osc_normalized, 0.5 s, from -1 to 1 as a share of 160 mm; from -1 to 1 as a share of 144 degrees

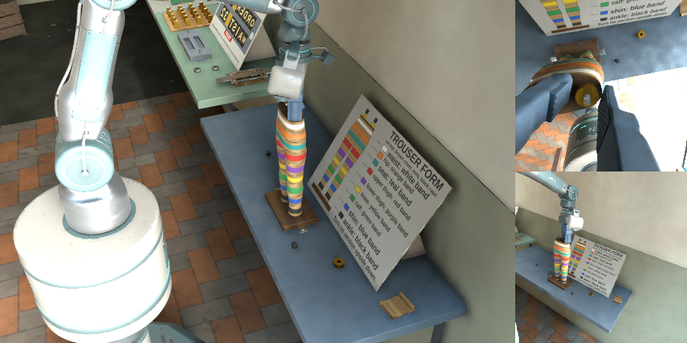R 503 -100 326, -6 -10 -99, -51 -85 12, 35. Base. Camera -8 -1138 1041, 29 74 -60, 92 -39 -4

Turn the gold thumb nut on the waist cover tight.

[0.018, -0.002, -0.002, 0.001, 0.001, 0.068, 0.22, 0.000, 0.000, 0.000]
